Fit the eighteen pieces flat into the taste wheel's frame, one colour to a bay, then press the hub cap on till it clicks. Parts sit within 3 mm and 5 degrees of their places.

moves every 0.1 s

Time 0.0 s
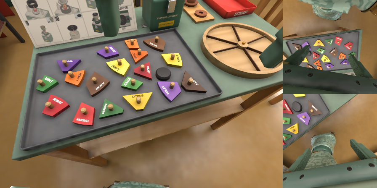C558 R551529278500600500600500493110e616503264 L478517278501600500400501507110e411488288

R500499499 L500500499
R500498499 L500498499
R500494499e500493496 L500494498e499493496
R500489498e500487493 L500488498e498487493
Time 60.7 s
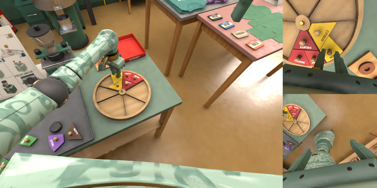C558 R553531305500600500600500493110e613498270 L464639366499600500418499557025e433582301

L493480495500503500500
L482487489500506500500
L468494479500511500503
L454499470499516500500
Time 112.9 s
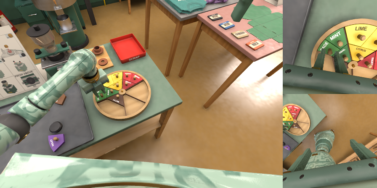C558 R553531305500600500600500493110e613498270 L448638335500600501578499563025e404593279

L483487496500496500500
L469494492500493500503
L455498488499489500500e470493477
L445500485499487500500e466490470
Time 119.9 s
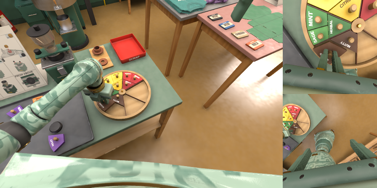C558 R553531305500600500600500493110e613498270 L455639324500600501598500480013e405597274

hold
L500499500
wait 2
L500500500
L501501500
L501502501499500500500
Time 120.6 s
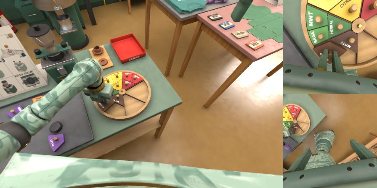C558 R553531305500600500600500493110e613498270 L455639324500600501598500481013e405597274

L501503501
L500503500
L500504499
L499505499
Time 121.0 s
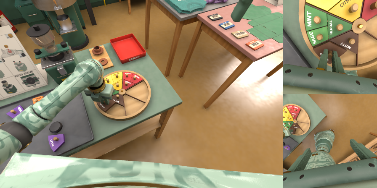C558 R553531305500600500600500493110e613498270 L455641324500600499598500481013e406597274

L499505500
L500504500
L500503500
L499503500
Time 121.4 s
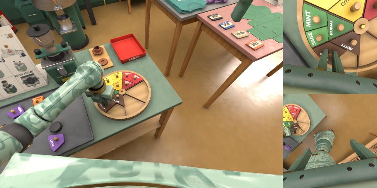C558 R553531305500600500600500493110e613498270 L455643324500600499598500480013e406598273

hold
hold
L500500500500500501512
hold
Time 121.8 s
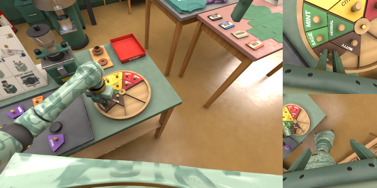C558 R553531305500600500600500493110e613498270 L455643324499600499598501481025e406598273

hold
L500495499
L500489499
L499483500e496496504
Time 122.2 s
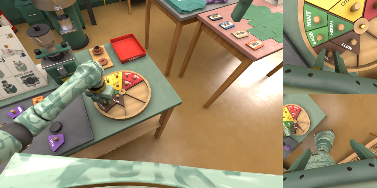C558 R553531305500600500600500493110e613498270 L455641324499600500598501481025e406597274

L498479500500499500500
L491482501500493500500
L483489503500485500503
L470496505500474500500
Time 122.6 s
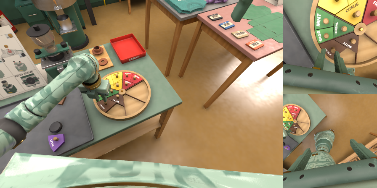C558 R553531305500600500600500493110e613498270 L451634325499600500600501491025e402594276

L459499507500465500500e478492488
L451500508499459499500e476491485
L448500509499457499500e476489486
L447500509500456500500e477488487
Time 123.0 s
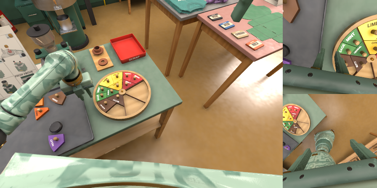C558 R553531305500600500600500493110e613498270 L434634328500600500592500540028e392590270

L448500509500456501500e480488488
L447499509500455500500e482488490
L448499509500456500500e485489492
L450500509500458500500
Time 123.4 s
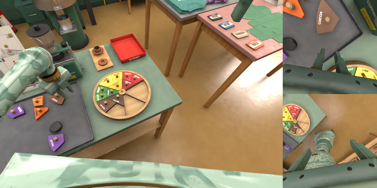C558 R553531305500600500600500493110e613498270 L409634333500600500541500591028e384585266

L453500509500461500500
L463500506500469500500
L473500505500477500500
L483502503500486501500
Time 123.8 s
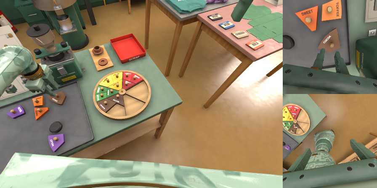C558 R553531305500600500600500493110e613498270 L393634336500600500495500600028e380581265

L492504501500493501500
L497504500
hold
L500500500
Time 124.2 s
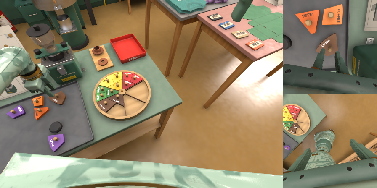C558 R553531305500600500600500493110e613498270 L390636336499600500488500599028e380581265

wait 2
L501503500
L501507500
L501513500
L501517500
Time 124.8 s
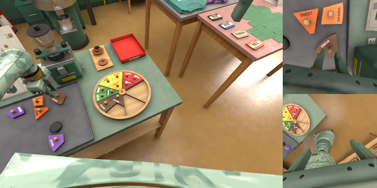C558 R553531305500600500600500493110e613498270 L391639336499600500489500599028e382583265

L501518499e508510498
L500514499e507509498
L500509499
L500504500501499500472
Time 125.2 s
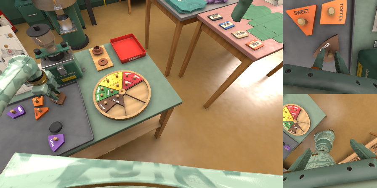C558 R553531305500600500600500493110e613498270 L391645336499600500489500599028e384586265

L500501500
L500500500500500500500
hold
L500499500
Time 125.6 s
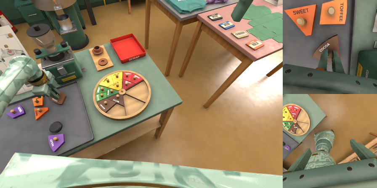C558 R553531305500600500600500493110e613498270 L391645336499600500488500599013e384586265

L500494499
L500488499
L500477499
L501469499
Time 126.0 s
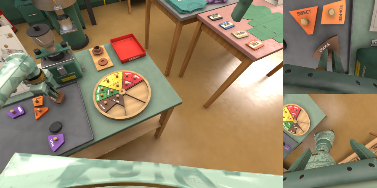C558 R553531305500600500600500493110e613498270 L391640336499600501488499599013e382584264

L507470498
L515477496499498500500
L529485492499496500500
L544492489500495499500e504504502
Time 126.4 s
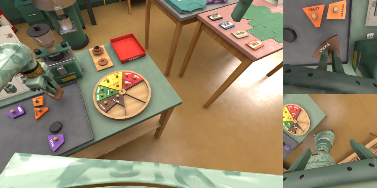C558 R553531305500600500600500493110e613498270 L398630334499600500485499599013e379580265

L554497486500494499500e509509504
L560499484499493500500e513510508
L562499484499493500500e516510513
L563499484500493499500e519512516
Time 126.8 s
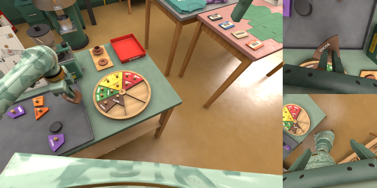C558 R553531306500600500600500493110e613498270 L422630328499600501475499597013e384584268

L563500484500493499500e523513518
L563500485499492499500e527512521
L562499485499492500500e530510522
L558499485500493500500e531509521
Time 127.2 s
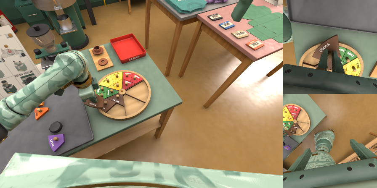C558 R553531305500600500600500493110e613498270 L449630322499600500465500594013e395589277

L551501487500494499500e530509517
L541505490500495499500e527510511
L528512493
L515516496500498500500
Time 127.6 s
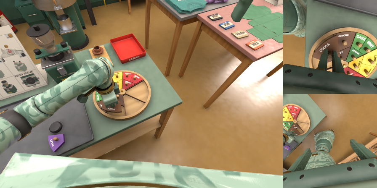C558 R553531305500600500600500493110e613498270 L466631318499600500458499591013e407593281

L507517497
L502514499
L500509500
L499504500
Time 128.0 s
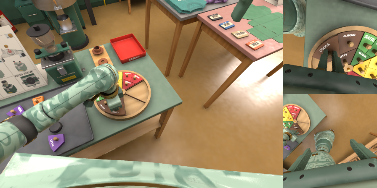C558 R553531305500600500600500493110e613498270 L468638317499600500457500590013e410596279

L500501500
hold
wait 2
L500500500
L500502501
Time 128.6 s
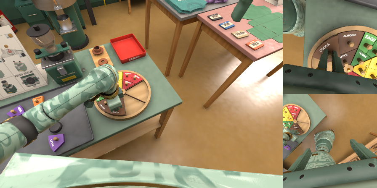C558 R553531305500600500600500493110e613498270 L468639317499600500457499590013e410597278

L500503501
L500503500
L500504499
L500504499
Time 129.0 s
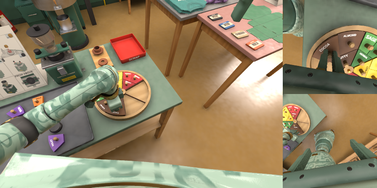C558 R553531305500600500600500493110e613498270 L468641317499600500457499590013e410597278

L500504500
L500505500
L500505500
L500503500
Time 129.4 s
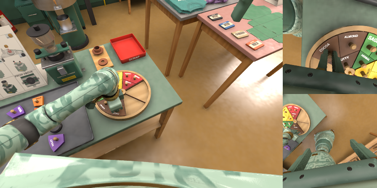C558 R553531305500600500600500493110e613498270 L468643317499600500457499590013e410598277

L500502500
L500501499500500499500
hold
hold
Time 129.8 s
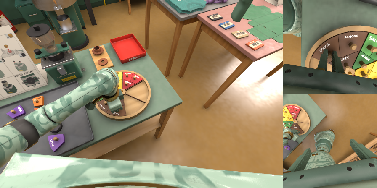C558 R553531305500600500600500493110e613498270 L468643317500600501457499590013e410598276

hold
L500501499500500500512
hold
L500500500
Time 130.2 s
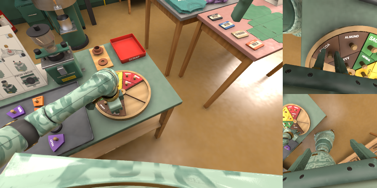C558 R553531305500600500600500493110e613498270 L468644317500600501457499590025e410598276

hold
L500496500
L500491499
L499485500e499496505
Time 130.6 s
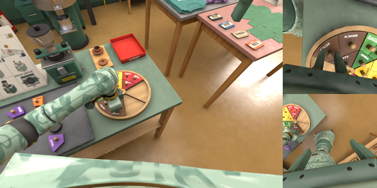C558 R553531305500600500600500493110e613498270 L468641317500600501457499590025e410598277

L498480500500501500500e497494508
L492481502500505500500e493491508
L482487506500511501500e487491503
L468493511500519500503e480491496
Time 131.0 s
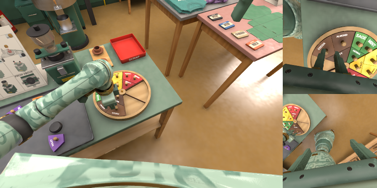C558 R553531305500600500600500493110e613498270 L463634319499600501468499595026e407595279

L453497515500527500500e473492488
L443499515500533500500e469491483
L438500513500536500500e469489480
L436500510501538501500e469488478
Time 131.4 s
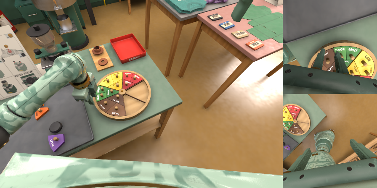C558 R553531305500600500600500493110e613498270 L439634325500600500516500599028e394591273

L435500506501539501500e470487476
L436501501501538501500e472486475
L437500497501538500500e473484474
L436500493501539500500e474483472
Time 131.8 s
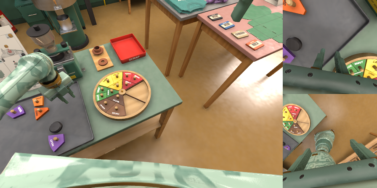C558 R553531305500600500600500493110e613498270 L412634325501600500566499575028e382585262

L437500489501539501500e476482471
L439500486501537501500e479482471
L442500483501535501500e482483472
L451501483500530501500e487486475
